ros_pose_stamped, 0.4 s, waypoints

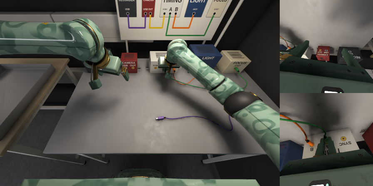R 668 -153 54, 53 -2 -85, 1 100 -1, 12. L 496 112 157, 41 -10 -90, 26 97 1, 110. Base. Head 0 52. Camera 163 0 463, 61 0 -79, 0 -100 0
right_pose: {position: {x: 0.6677, y: -0.1525, z: 0.0543}, orientation: {x: 0.002, y: 0.961, z: -0.008, w: 0.275}}
right_gripper: {position: 0.0115}
left_pose: {position: {x: 0.4962, y: 0.1120, z: 0.1575}, orientation: {x: 0.128, y: 0.967, z: -0.025, w: 0.217}}
left_gripper: {position: 0.1100}
base: {forward: 0.0000, left: 0.0000, turn_left: 0.000}
head: {pan: 0.001, tilt: 0.909}

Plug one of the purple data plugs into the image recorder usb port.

right_pose: {position: {x: 0.6660, y: -0.1525, z: 0.0575}, orientation: {x: 0.002, y: 0.961, z: -0.008, w: 0.275}}
right_gripper: {position: 0.0316}
left_pose: {position: {x: 0.4982, y: 0.1141, z: 0.1573}, orientation: {x: 0.128, y: 0.967, z: -0.025, w: 0.217}}
base: {forward: 0.0001, left: 0.0000, turn_left: 0.000}
